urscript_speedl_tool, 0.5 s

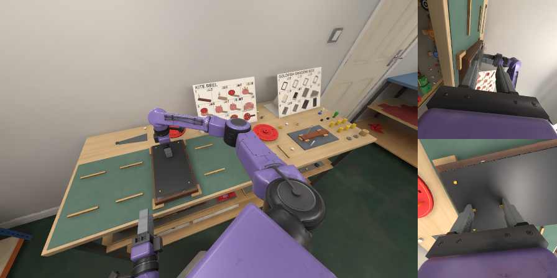R -216 564 483, 0 100 -2, 33 -1 -94, 65. L -217 533 151, -31 8 95, -3 -100 8, 40. Base. Head -43 45. Camera 623, 0 71 71, 100 0 0

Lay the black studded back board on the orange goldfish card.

speedl(in_tool([0.000, -0.006, 0.022, -0.06, -0.01, 0.00]), a=5) # right
rq_move(118) # right
speedl(in_tool([0.000, 0.000, 0.000, 0.00, 0.00, 0.00]), a=5) # left
rq_move(146) # left
set_base([0.000, 0.000, 0.000])
set_head([0.00, 0.00])
